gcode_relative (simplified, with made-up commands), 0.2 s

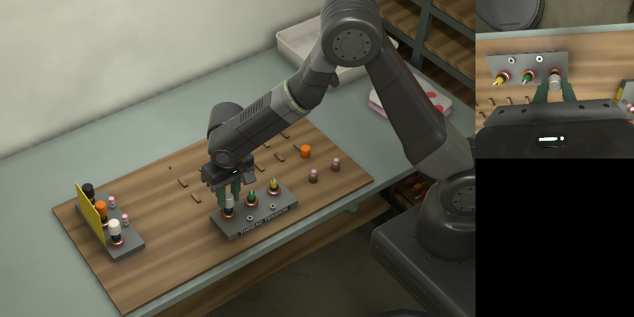R 409 344 872, 0 0 -100, -4 100 0, 26. Base. Camera -524 936 2091, 59 -39 -70, -55 -83 0

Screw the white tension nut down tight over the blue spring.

G91 G1 X0.0 Y0.0 Z0.0 A0.0 B0.0 C-23.9 S15.4
